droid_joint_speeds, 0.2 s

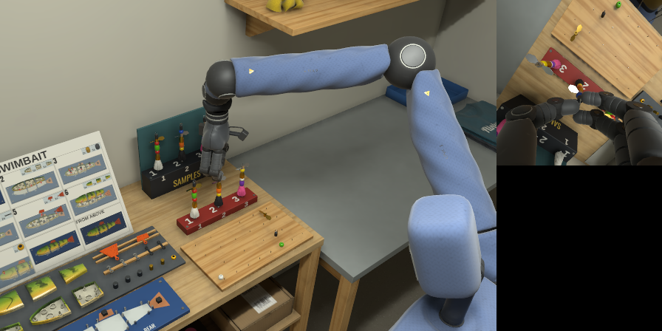R joints 136 9 -124 85 -70 47 31, 802 20 1029, 0 0 -100, -64 77 0, 0, tips 0 -11 159, 15 12 161, -15 1 156. Torso joints 441. Base. Camera -211 671 1937, 65 -49 -59, -57 -82 5

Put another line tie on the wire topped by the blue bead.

[-0.02, 0.01, 0.01, 0.02, 0.01, -0.03, 0.02, 1.00, 0.000, 0.000, 0.000, 0.000, 0.000, -0.005, 0.000, 0.000, 0.000, -0.001, 0.000, 0.000, 0.00]
